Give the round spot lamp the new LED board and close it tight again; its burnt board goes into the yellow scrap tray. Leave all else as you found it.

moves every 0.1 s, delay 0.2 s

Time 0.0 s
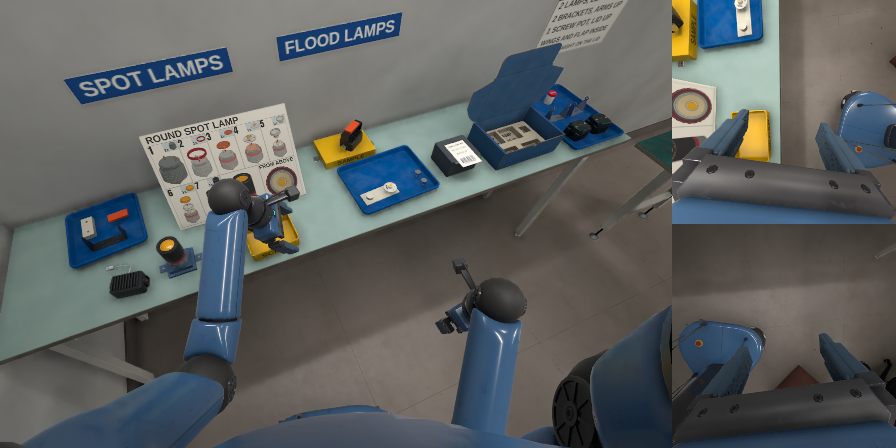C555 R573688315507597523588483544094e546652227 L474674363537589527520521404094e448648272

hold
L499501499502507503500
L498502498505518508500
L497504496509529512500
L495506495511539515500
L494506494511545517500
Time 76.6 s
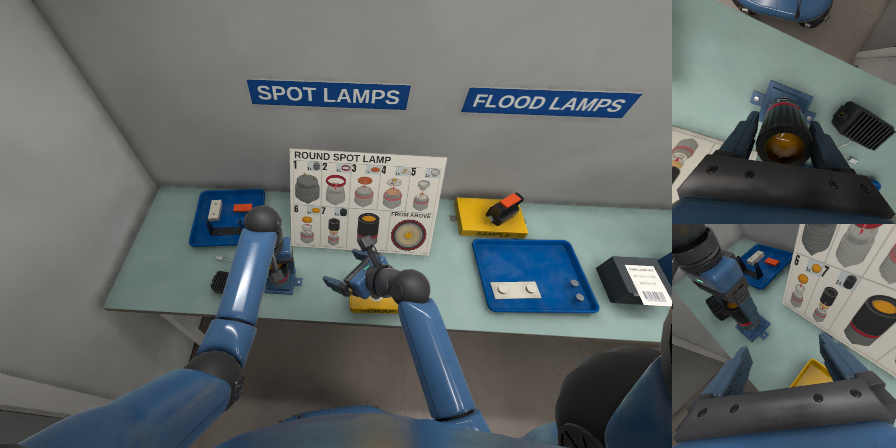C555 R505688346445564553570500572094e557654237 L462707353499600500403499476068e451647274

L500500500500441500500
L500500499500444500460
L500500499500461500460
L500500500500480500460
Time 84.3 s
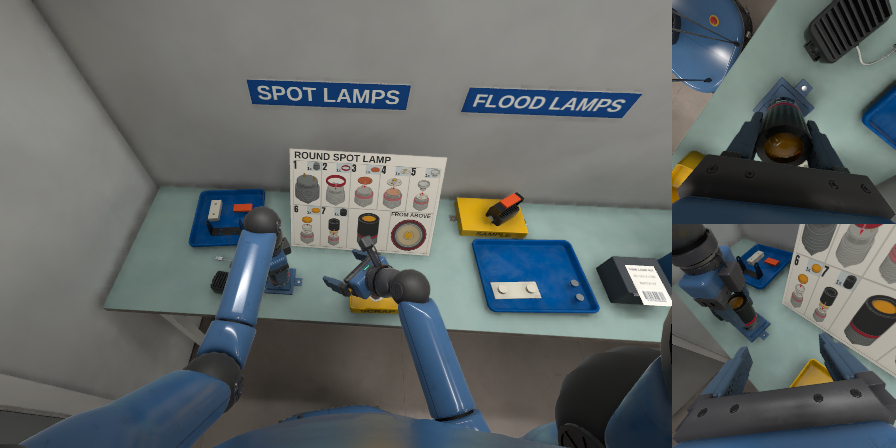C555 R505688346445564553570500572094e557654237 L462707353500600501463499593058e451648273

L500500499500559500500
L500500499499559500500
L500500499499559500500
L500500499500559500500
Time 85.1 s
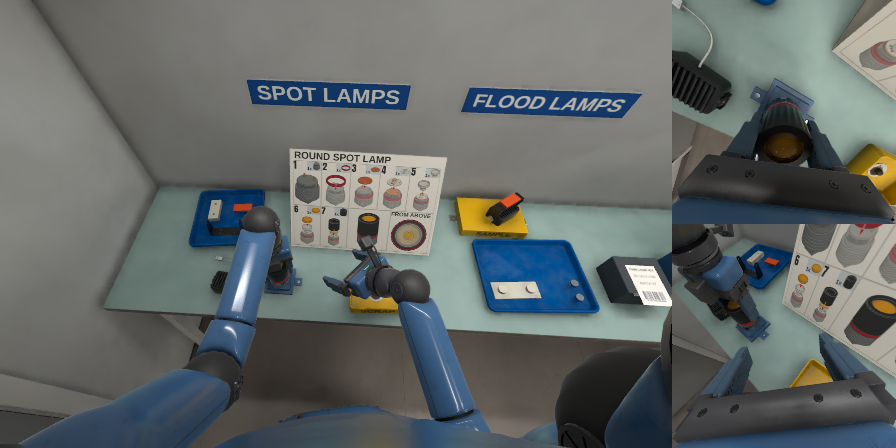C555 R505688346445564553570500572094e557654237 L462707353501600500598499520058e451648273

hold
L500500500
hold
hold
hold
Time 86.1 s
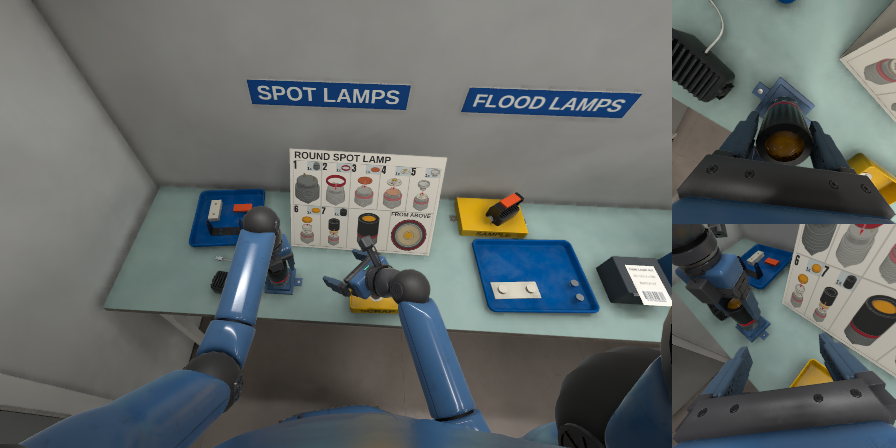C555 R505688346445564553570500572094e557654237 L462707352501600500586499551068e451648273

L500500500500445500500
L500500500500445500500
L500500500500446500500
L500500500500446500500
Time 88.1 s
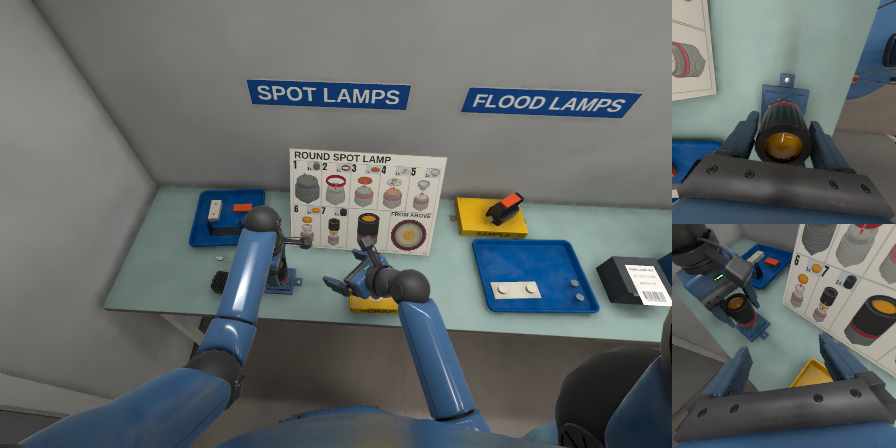C555 R505688346445564553570500572094e557654237 L462707353500600499497499400068e451647274

hold
hold
L500500499500500500500
hold
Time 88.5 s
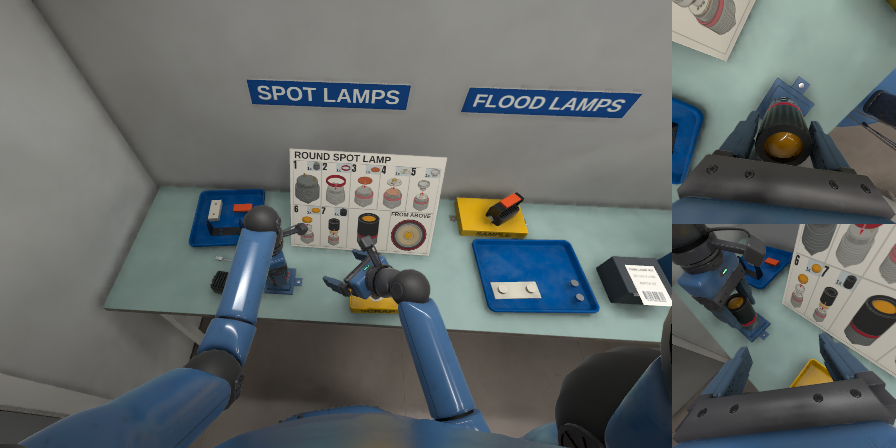C555 R505688346445564553570500572094e557654237 L462707353500600499535499406068e451647274

L500500500500500500460
L500500500500500500460
L500499500500500500460
L500499500500500500460
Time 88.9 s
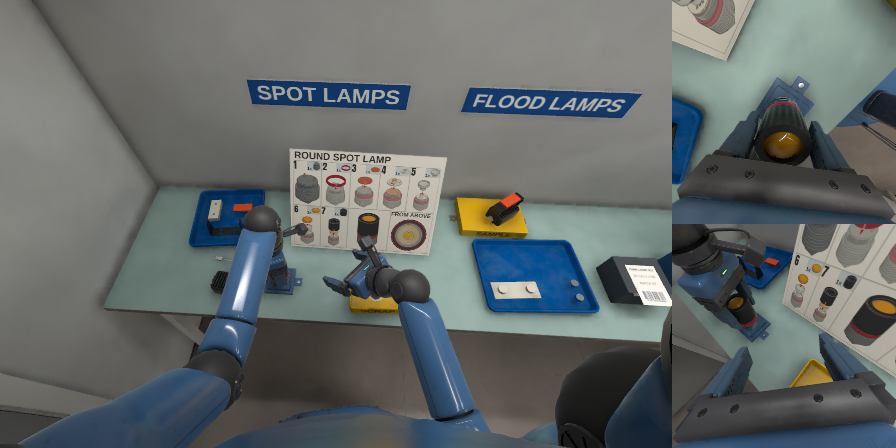C555 R505688346445564553570500572094e557654237 L462707352500600499535499406068e451647274

L500500499500500500490
L500500499500500500490
L500500499500500500490
hold
hold
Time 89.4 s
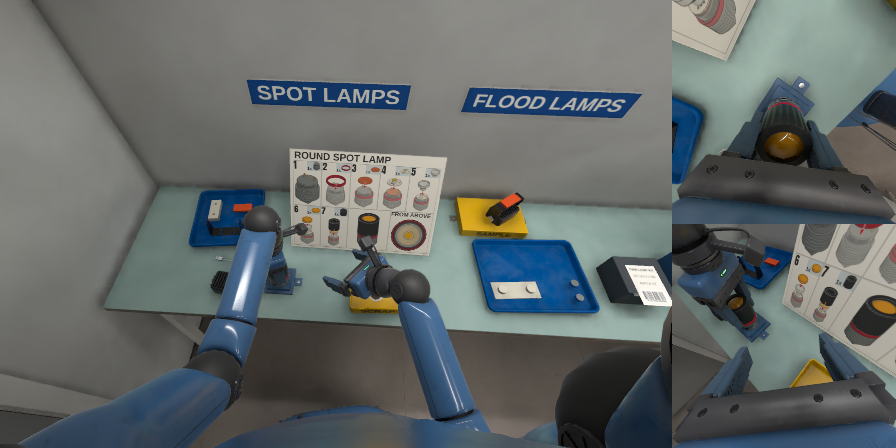C555 R505688346445564553570500572094e557654237 L462707353500600499535500406057e451647274

hold
L500500500500504500500
L500500500500521500500
L500500500500540500500
L500500500500549500500
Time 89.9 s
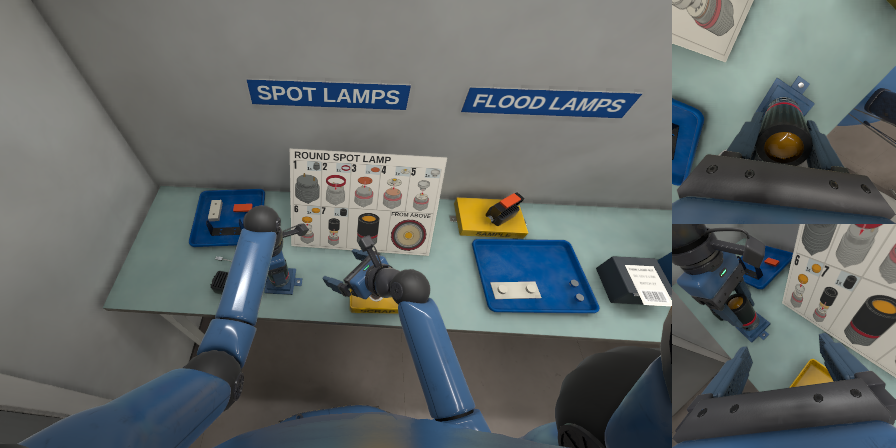C555 R505688346445564553570500572094e557654237 L462707353500600499529500404057e451647274

L500500500500550500500
L500500499500550500500
L500500499500551500500
L500500500500551500500
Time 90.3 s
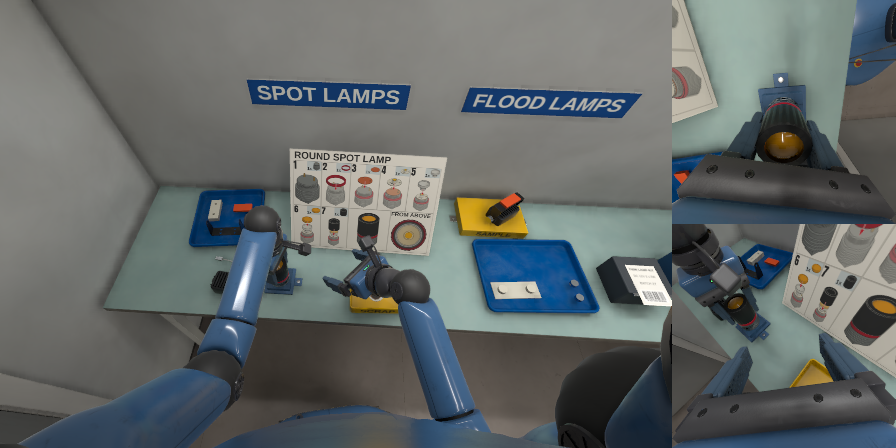C555 R505688346445564553570500572094e557654237 L462707353499600500458500409057e451647274

L500500500499550500500
L500500500499550500500
L500500499500550500500
L500500499500550500500
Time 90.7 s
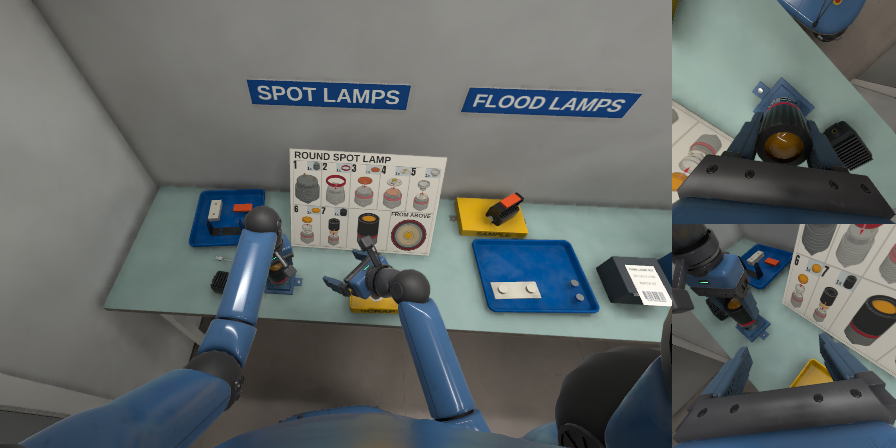C555 R505688346445564553570500572094e557654237 L462708353499600500407499464057e451647274

L500500499499550500500
L500500499499550500500
L500500499500550500500
L500500499500551500500
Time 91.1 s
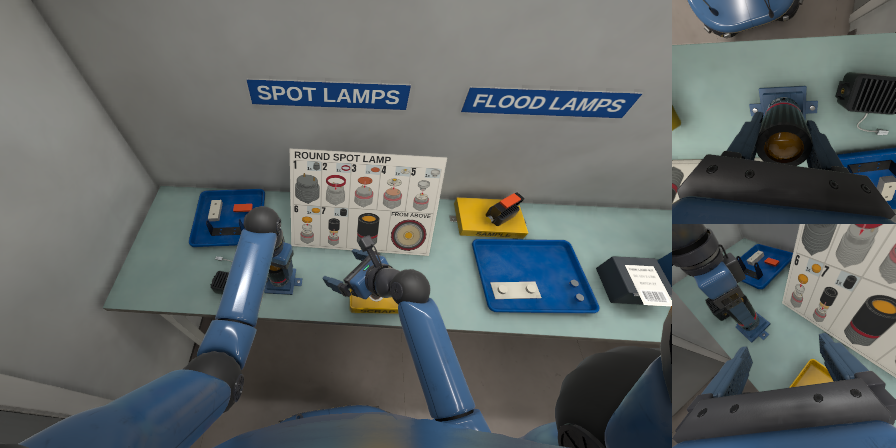C555 R505688346445564553570500572094e557654237 L462708353500600501408499538057e451648273

L500500499499551500500
L500500499499550500500
L500500499500550500500
L500500499500550500500
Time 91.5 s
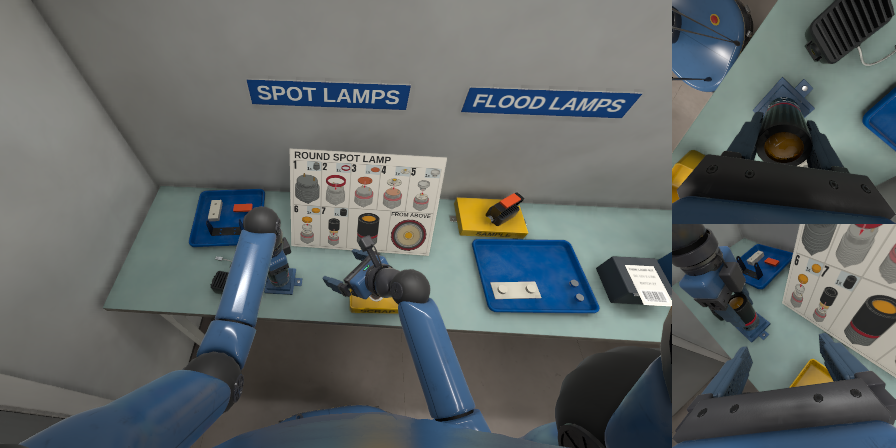C555 R505688346445564553570500572094e557654237 L462708353500600501461499592057e451648273

L500500499500548501500
L500500499500536501500
L500500499499522500500
L500500499499516500500
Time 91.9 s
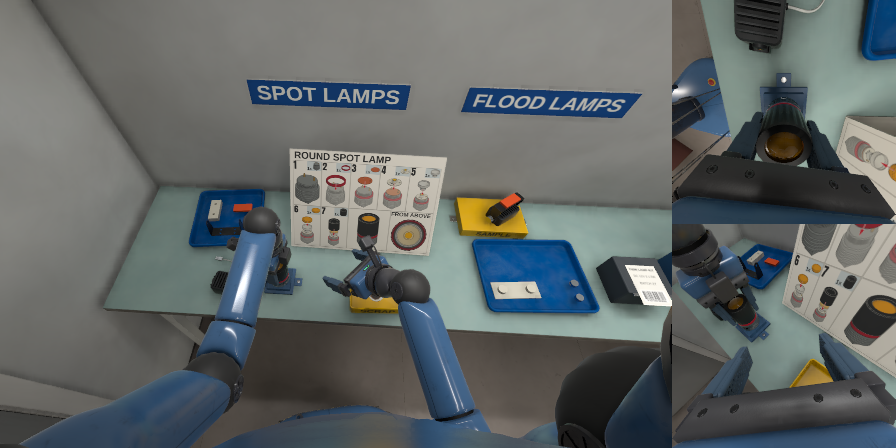C555 R505688346445564553570500572094e557654237 L462708353500600501531499595057e451648273

L500500499500515500500
L500500499500515500500
L500500499500515500500
L500500499500515500500
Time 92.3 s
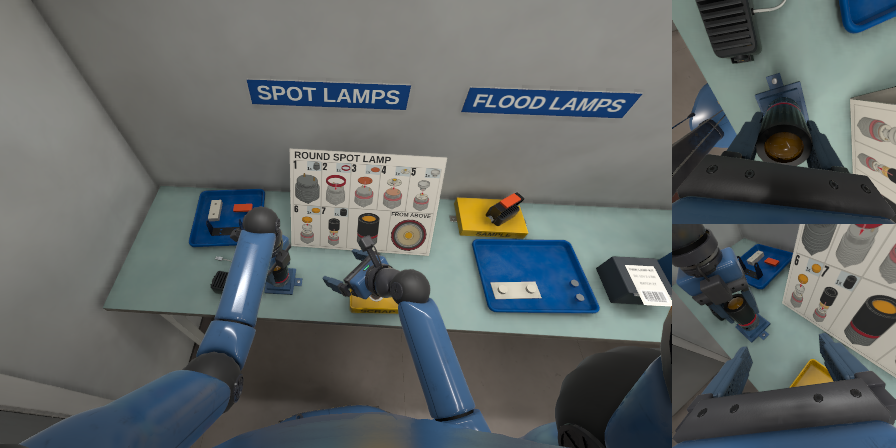C555 R505688346445564553570500572094e557654237 L462708353501600501554499584057e451648273

L500500499500515500500
L500500499500516501500
L500500499500517501500
L500500500500497500500
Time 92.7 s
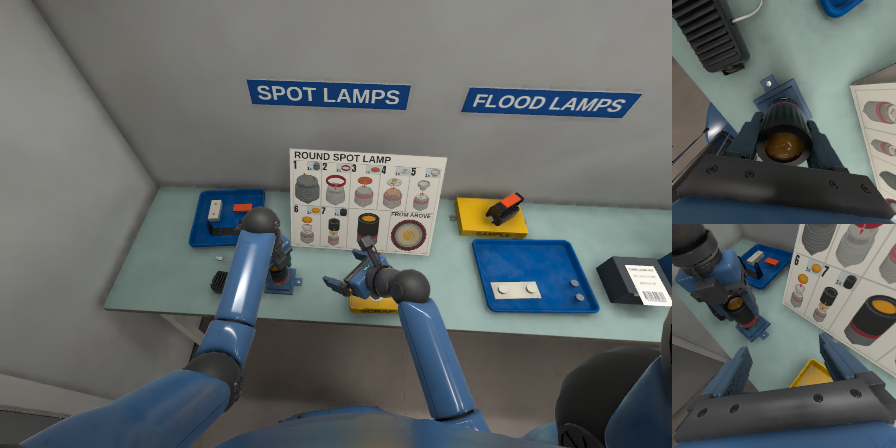C555 R505688346445564553570500572094e557654237 L462708352501600500569499572057e451648273

hold
hold
hold
hold
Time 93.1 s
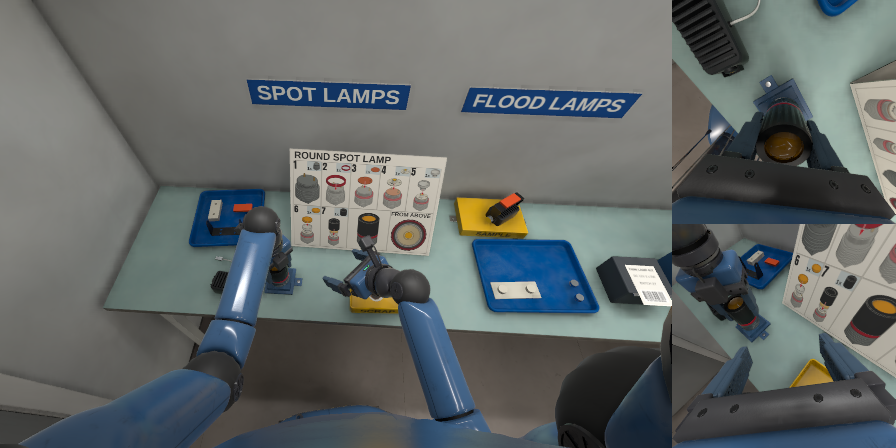C555 R505688346445564553570500572094e557654237 L462708353500600500570500572057e451648273

L500500500500499499537
hold
hold
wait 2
L500499500
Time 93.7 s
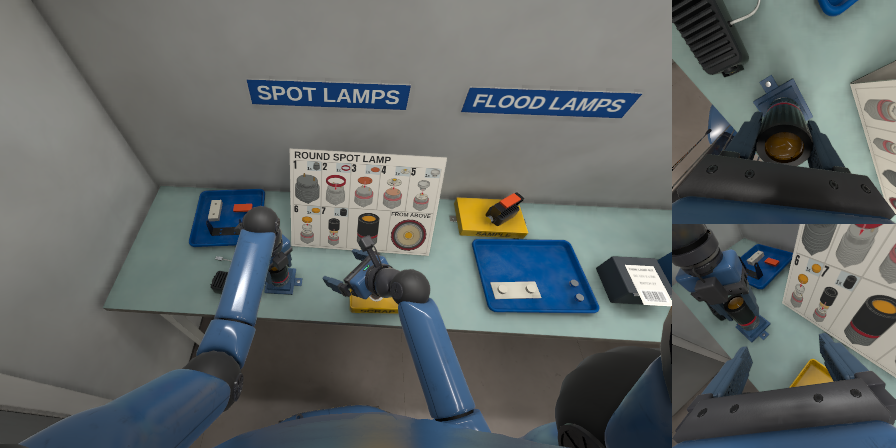C555 R505688346445564553570500572094e557654237 L462708353501600500569499572067e451648273

hold
hold
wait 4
L500498500
L500491500
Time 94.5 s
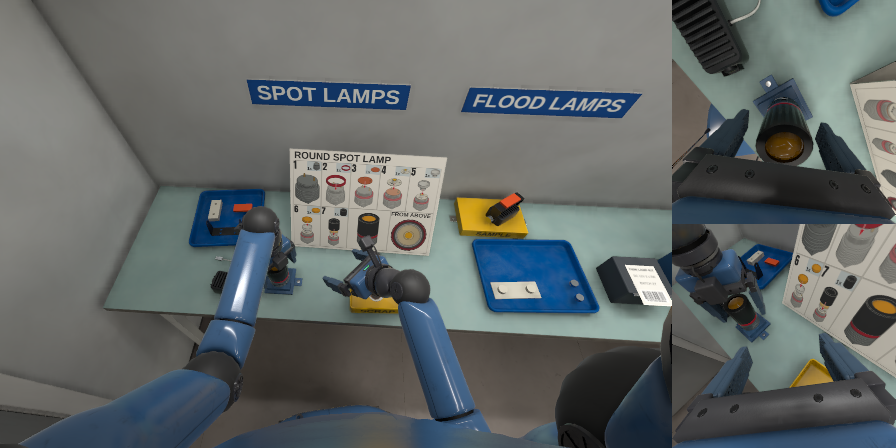C555 R505688346445564553570500572094e557654237 L462708353501600500569499572094e451648273

L500482499
L500469499
L497462500501501502500
L484467503507502506500
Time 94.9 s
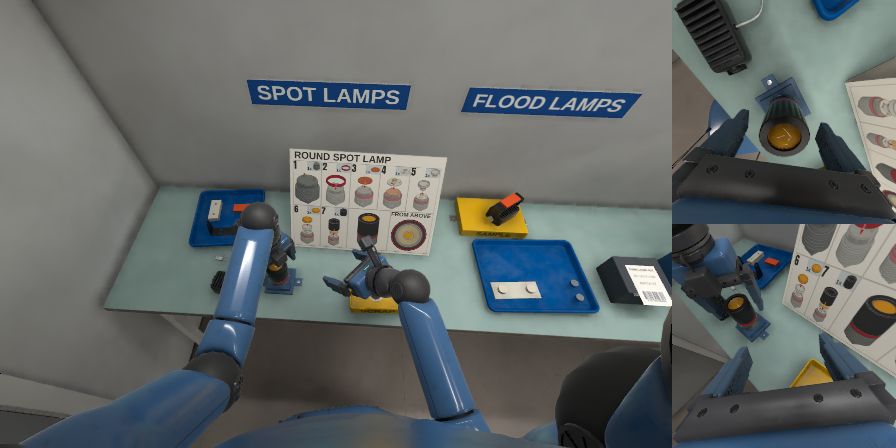C555 R505688346445564553570500572094e557654237 L462702352501600500569499572094e451648273

L469477505512503510500
L454484507518505515500
L445487508522506519500
L443488508523506520500
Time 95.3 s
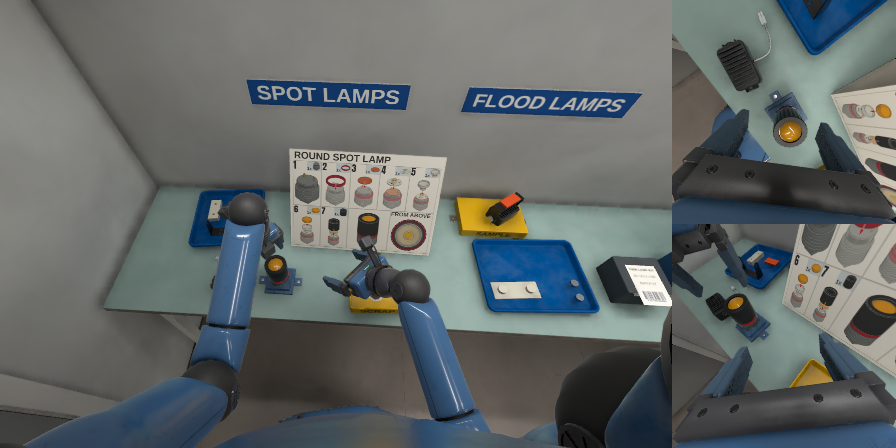C555 R505688346445564553570500572094e557654237 L452689354490599514572497570094e450649270

L447488507521505520500
L455489506518504517500
L465491505514503514500
L477494504510502510500
